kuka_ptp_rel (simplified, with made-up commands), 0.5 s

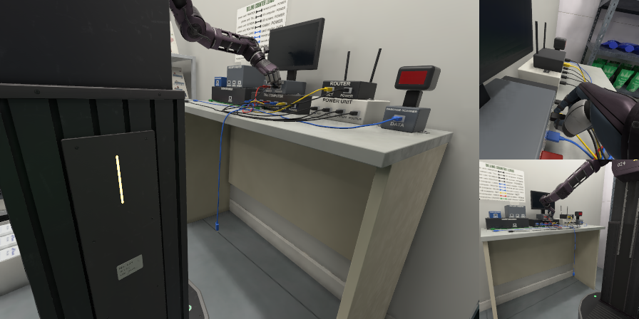R joints 30 42 104 53 -83 -71 119, 9 -703 959, -19 -47 -86, -93 37 0, 0, tips 4 31 102, 13 51 106, 5 38 53, -8 36 47, -18 35 43. Torso joints 815. Base. Camera -529 117 939, 63 -71 -31, -74 -67 6

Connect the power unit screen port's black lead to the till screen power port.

PTP_REL {A1 0.30, A2 -0.50, A3 -0.14, A4 1.14, A5 0.07, A6 0.00, A7 -0.54}
GRIP(37.2)
SET_thumb({thumb_x 5.6, thumb_y -24.5, thumb_z 2.0})
SET_index({index_x -0.6, index_y 24.0, index_z -1.2})
SET_middle({middle_x 0.0, middle_y -0.6, middle_z 6.0})
SET_ring({ring_x 0.1, ring_y -0.5, ring_z 4.0})
SET_little({little_x -0.3, little_y -1.5, little_z 3.6})
SET_base({forward -0.1, left -0.3, turn_left -0.02})
